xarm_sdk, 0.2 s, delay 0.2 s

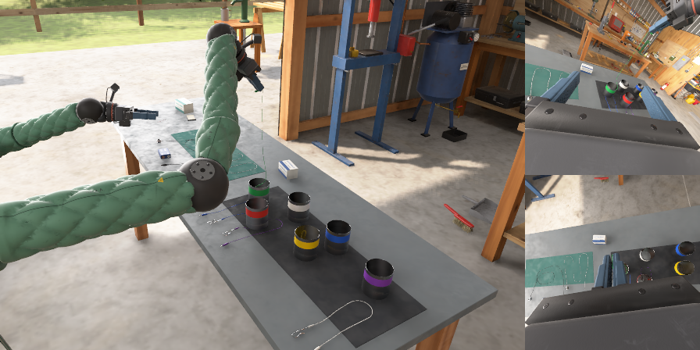R 1031 -97 442, 64 -6 -76, -9 -100 0, 5. L 798 186 314, 84 -54 -10, -50 -82 27, 110. Camera 169 -1083 833, 59 65 -48, 75 -66 3
right.set_servo_cartesian([1030.9, -96.9, 441.9, -179.8, -40.1, -5.3])
right.set_gripper_position(36)
left.set_servo_cartesian([798.0, 185.7, 314.0, 111.2, -73.3, 36.8])
left.set_gripper_position(850)

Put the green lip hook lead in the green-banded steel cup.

right.set_servo_cartesian([1026.8, -90.9, 438.3, -180.0, -39.4, -5.2])
right.set_gripper_position(0)
left.set_servo_cartesian([797.8, 185.5, 314.2, 111.4, -73.3, 36.7])
